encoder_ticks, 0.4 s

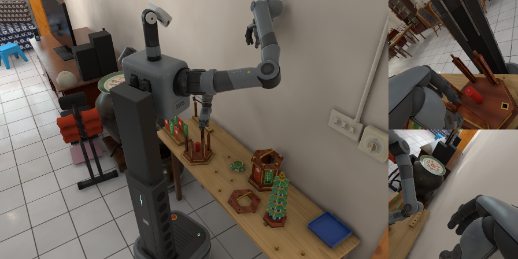R joints 69 83 -29 105 120 -86 -18, 519 -222 750, 1 -1 -100, 40 92 0, 38, tips 17 20 123, 26 74 125, 6 74 124, -13 40 67. L joints 50 27 -79 73 100 -72 -106, 418 41 170, -1 -1 -100, 88 48 -2, 2, tips 16 -33 123, 25 -58 125, 6 -45 63, -14 -42 57. Torso joints 925. Base. Camera -812 -994 1345, 60 54 -59, 65 -76 -4
2829,2989,1717,3248,3416,1073,1844,38,17,20,123,26,74,125,6,74,124,-13,40,67,2619,2358,1148,2884,3191,1226,844,2,16,-33,123,25,-58,125,6,-45,63,-14,-42,57,925,0,0,2048

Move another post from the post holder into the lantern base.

2831,2986,1716,3245,3414,1072,1843,38,17,20,123,26,74,125,6,73,124,-13,40,66,2611,2333,1150,2834,3194,1221,814,1,23,-63,110,23,-28,108,6,-45,64,-13,-42,56,925,0,0,2048
